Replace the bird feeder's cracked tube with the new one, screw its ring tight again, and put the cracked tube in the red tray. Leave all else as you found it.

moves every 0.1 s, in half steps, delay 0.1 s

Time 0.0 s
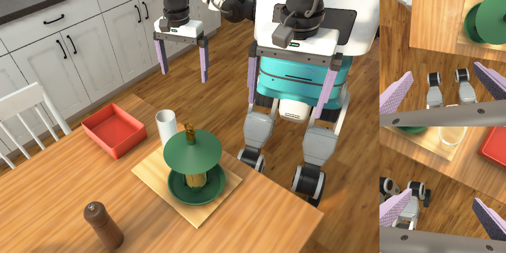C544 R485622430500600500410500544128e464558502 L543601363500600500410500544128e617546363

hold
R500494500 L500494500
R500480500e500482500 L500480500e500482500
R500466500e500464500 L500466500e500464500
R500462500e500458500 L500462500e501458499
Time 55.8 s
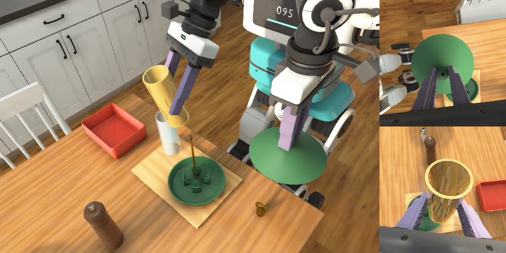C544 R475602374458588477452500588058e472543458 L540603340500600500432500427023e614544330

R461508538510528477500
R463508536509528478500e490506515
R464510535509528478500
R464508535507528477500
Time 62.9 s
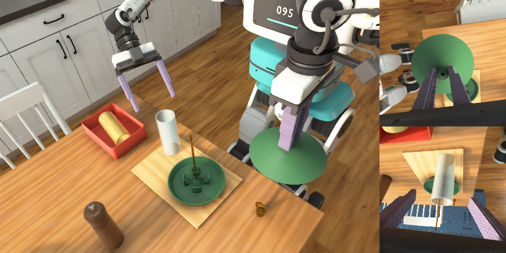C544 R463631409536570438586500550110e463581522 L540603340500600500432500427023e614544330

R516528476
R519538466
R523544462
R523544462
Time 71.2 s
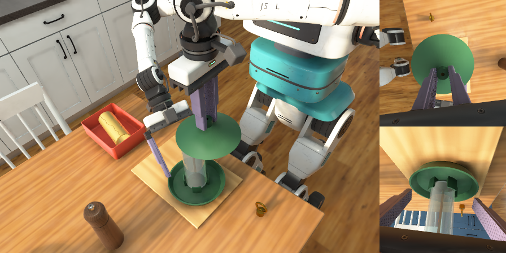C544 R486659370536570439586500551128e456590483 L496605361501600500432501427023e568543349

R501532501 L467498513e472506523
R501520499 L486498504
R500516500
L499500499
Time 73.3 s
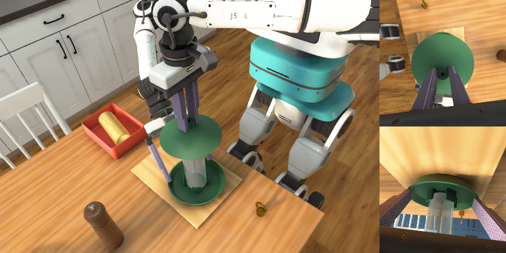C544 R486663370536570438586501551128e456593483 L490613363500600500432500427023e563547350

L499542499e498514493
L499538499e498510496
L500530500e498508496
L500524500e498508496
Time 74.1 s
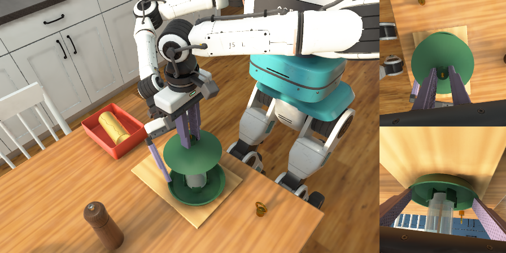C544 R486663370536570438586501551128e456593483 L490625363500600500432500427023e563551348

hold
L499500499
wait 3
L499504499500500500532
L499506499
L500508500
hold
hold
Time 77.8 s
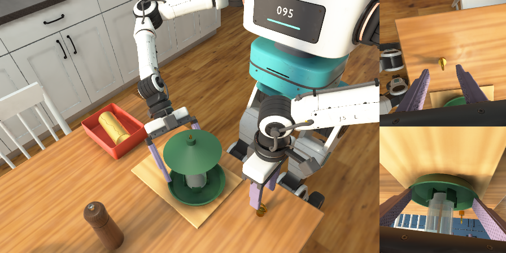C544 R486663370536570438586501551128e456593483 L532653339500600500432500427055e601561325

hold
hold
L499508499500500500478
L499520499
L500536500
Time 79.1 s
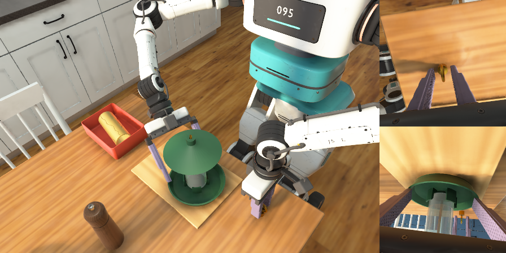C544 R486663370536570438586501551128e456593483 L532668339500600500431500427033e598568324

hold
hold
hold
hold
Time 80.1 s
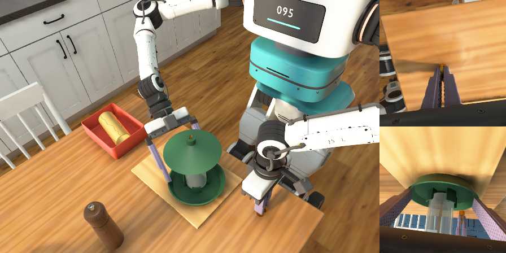C544 R486663370536570438586501551128e456593483 L532667339500600499431499427005e598567324

L494442500e510472504
L489424504e507464507
L486414507501500499500e503464508
L484408510e501460511
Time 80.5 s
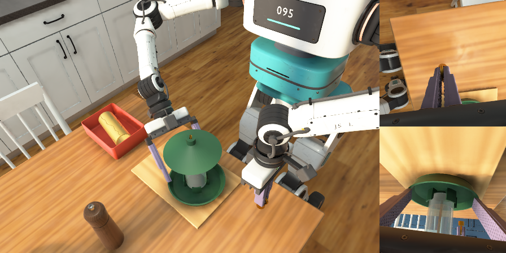C544 R486663370536570438586501551128e456593483 L530653339499600499431499427005e600560325

L484406510e498458514
R500516503 L481404510e495460514
L481404510e491462516
L481404510e491460519
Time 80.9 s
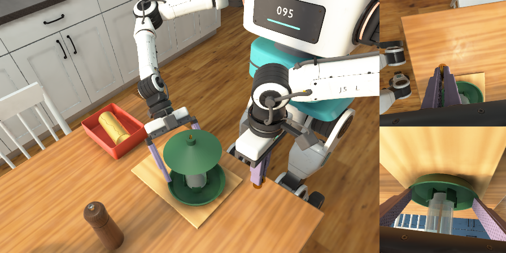C544 R486663370536570438586501551128e456593483 L527632342500600500431500427005e599551328

L478408510
L470420516
L459438522
L440464532500498500500
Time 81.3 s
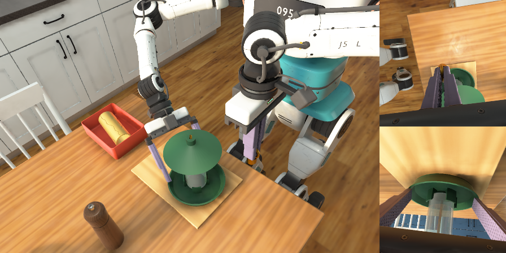C544 R486663370536570438586501551128e456593483 L521613345500600500431500427005e594544333

L425486540
L416500546e419494540
L414502546e419498546
L418504545e422506549
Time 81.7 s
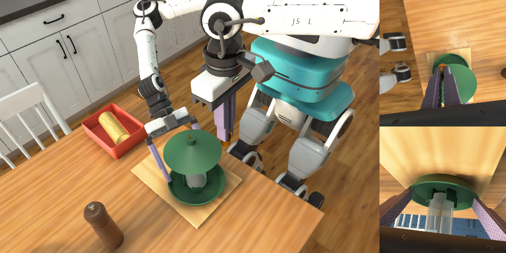C544 R486663370536570438586501551128e456593483 L505609354501600500432501427005e576543342

L423504542e429512547
L442504529e448510537
L463502518
L482502508
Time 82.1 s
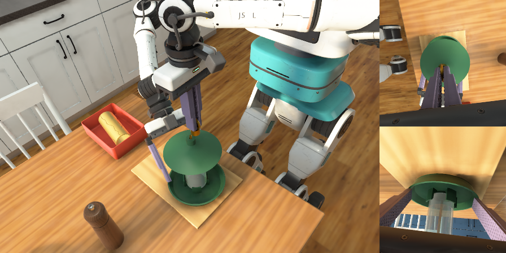C544 R486663370536570438586501551128e456593483 L491610362501600500432500427005e564545351

hold
hold
L500500497
hold
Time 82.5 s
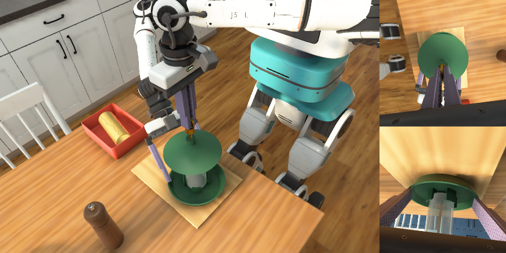C544 R486663370536570438586501551128e456593483 L490610363500600500432500427005e564545351

L499504499
L499508499
L499514499
L499518499
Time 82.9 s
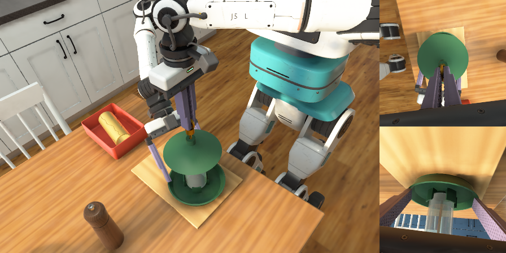C544 R486663370536570438586501551128e456593483 L490611363500600500432500427005e564546351

L499520499
L499518499
L499512499
L499508499
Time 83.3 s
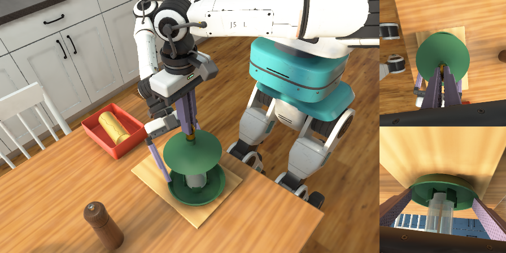C544 R486663370536570438586501551128e456593483 L490615363500600500432500427005e563547350

hold
hold
L499504499500544500500
L500504500500586500500e501510493
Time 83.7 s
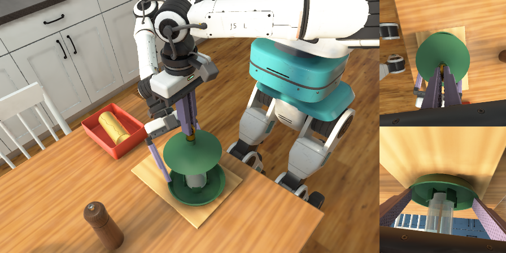C544 R486663370536570438586501551128e456593483 L490615363500600500423500436005e563548349

L500504500500602500500
L499504499500606500500
L499504499500606500500e498514493
L499504499500606500500
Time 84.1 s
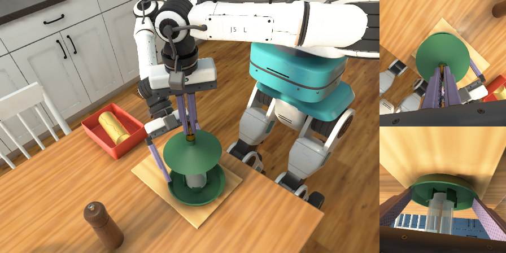C544 R486663370536570438586501551128e456593483 L490615363500600500400500508005e563551348

L499504499500606500500
L499504499500604500500e500512494
L499504499500604500500
L499504499500606500500
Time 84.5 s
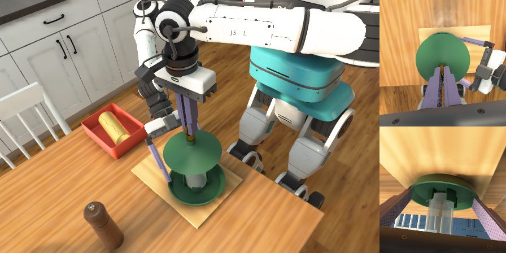C544 R486663370536570438586501551128e456593483 L490615363500600500435500576005e563554346

L499504499500606500500e497510497
L499504499500606500500
L499504499500606500500
L497504497500606500500e497512497
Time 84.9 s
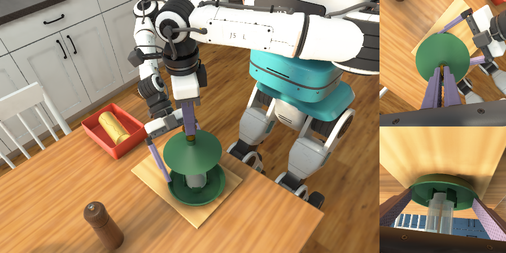C544 R486663370536570438586501551128e456593483 L490615363500600500507500600005e563556346

L497504497500606500500
L497504500500606500500
L497504500500604500500e499508499
L497504500500604500500
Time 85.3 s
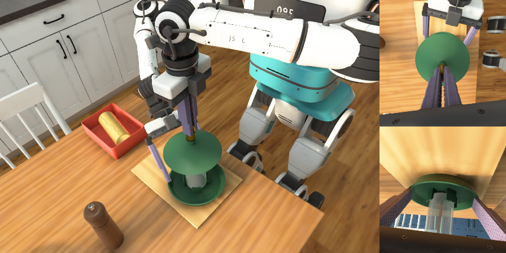C544 R486663370536570438586501551128e456593483 L490615363500600500576500566005e562558345

L497504500500606500500
L497504500500606500500e499506499
L497504500500606500500
L497504500500606500500
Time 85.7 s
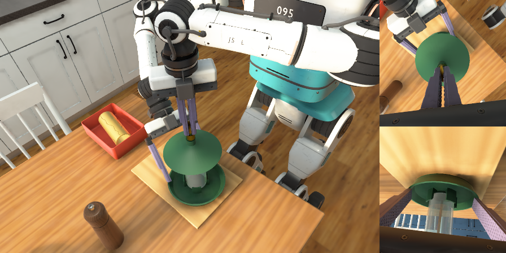C544 R486663370536570438586501551128e456593483 L490615362500600500600500493005e562560345

L497504500500604500500e499508499
L497504500500604500500
L499504501500606500500
L499504501500606500500e501506499
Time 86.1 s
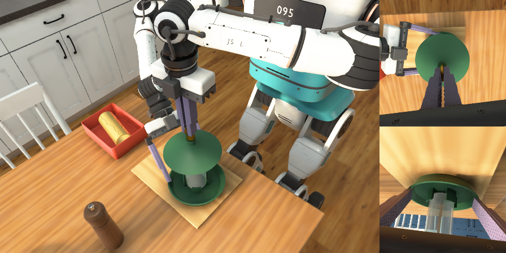C544 R486663370536570438586501551128e456593483 L490615363500600500565500424005e561562345

L499504501500604500500
L499504501500598500540
L500504500500562500540
L500504500500522500540
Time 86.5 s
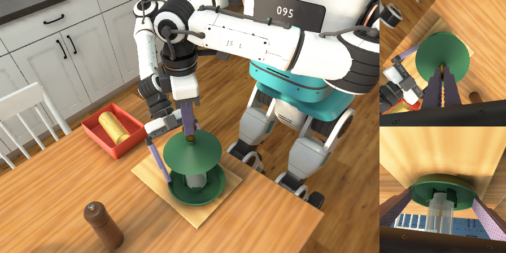C544 R486663370536570438586501551128e456593483 L490615363500600500506500400005e561563345

L500504500500504500540
L499502499500500500527
hold
L499502499500492500500
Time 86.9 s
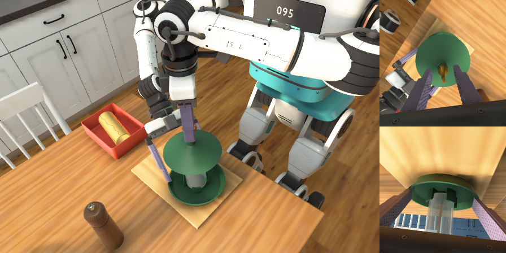C544 R486663370536570438586501551128e456593483 L490616363500600500504500400047e561564345

L499502499500454500500e503492500
L500500497500414500500
L500500497500396500500
L499502499500392500500e501494501
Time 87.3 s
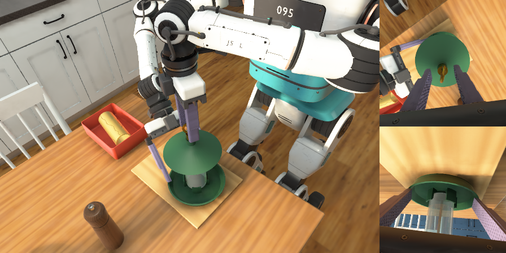C544 R486663370536570438586501551128e456593483 L490616363500600500554500416047e561562345

L499502499500392500500
L500500500500392500500e504490501
L501500499500392500500
L499500499500394500500
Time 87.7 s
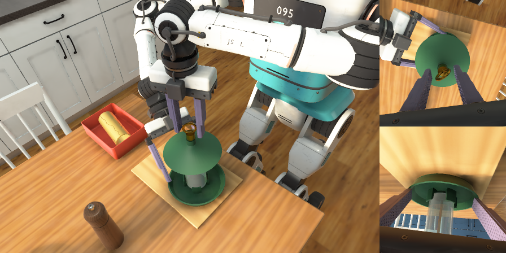C544 R486663370536570438586501551128e456593483 L490615363500600499598500482047e562561345

L499502499500394500500e501492501
L500502500500392500500
L501502499501392501500e503486500
L500502500503392500500
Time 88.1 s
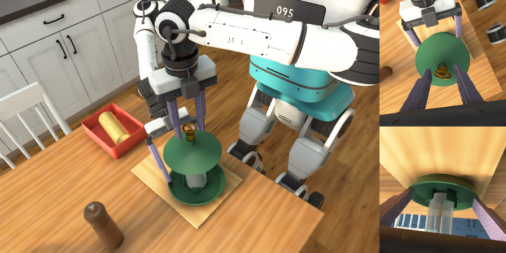C544 R486663370536570438586501551128e456593483 L490616363500600500581501559047e562559345

L499500499501392499500
L500502500500392500500e500490503
L500502500500394500500
L500500500500394500500
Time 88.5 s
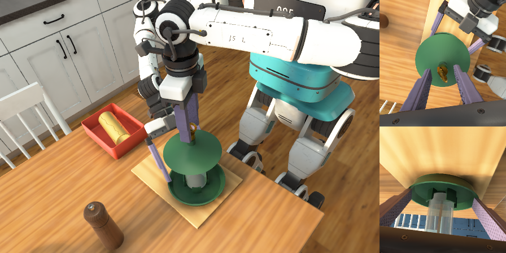C544 R486663370536570438586501551128e456593483 L490616363500600500513500599047e563557345

L499500499500392500500e500486506
L497502500500392500500
L499502501501392499500
L497500500501392501500e502486504
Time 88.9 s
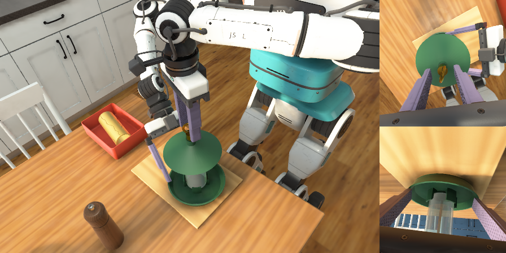C544 R486663370536570438586501551128e456593483 L490616363500600500437501578047e563555346

L499500499501392501500
L500502497500394500500e503484505
L499502499500394500500
L497500500500392500500
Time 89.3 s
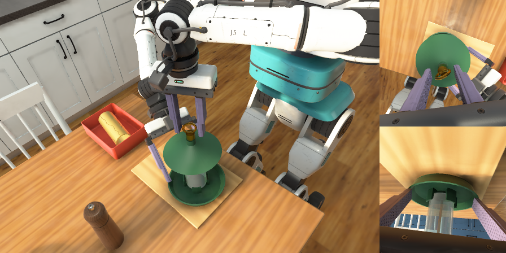C544 R486663370536570438586501551128e456593483 L490616363500600499400500509047e563551348

L499500499501392501500e500486506
L497502497500392500500
L499502499500392500500e502482510
L499502499501400501460
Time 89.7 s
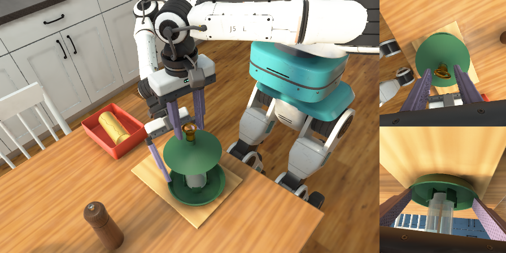C544 R486663370536570438586501551128e456593483 L490616363500600499425500433047e563548349

L499498499501438501460
L500498497500478500460
L500498497500498500460
L501500499500502500476
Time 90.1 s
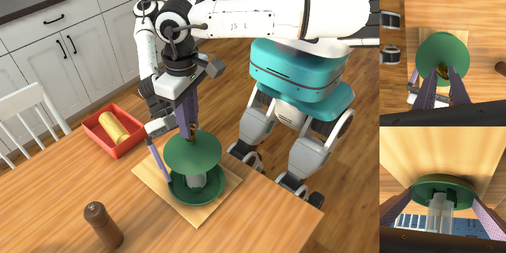C544 R486663370536570438586501551128e456593483 L490615363500600500447500415005e564547350

hold
hold
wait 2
L499500499500544500500
L500500500500590500500e498508496
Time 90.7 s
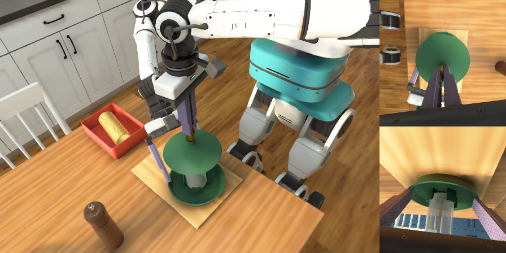C544 R486663370536570438586501551128e456593483 L490615363500600500443500418005e564548349

L499500499500606500500
L499500499500606500500
L499500499500608500500
L499500499500608500500e498512496
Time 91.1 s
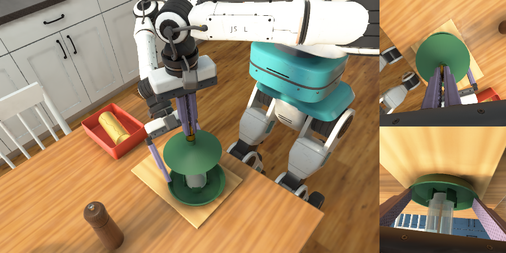C544 R486663370536570438586501551128e456593483 L490615363500600500402500483005e563551348

L499500499500608500500
L499500499500608500500
L499500499500608500500e498510496
L499500499500608500500
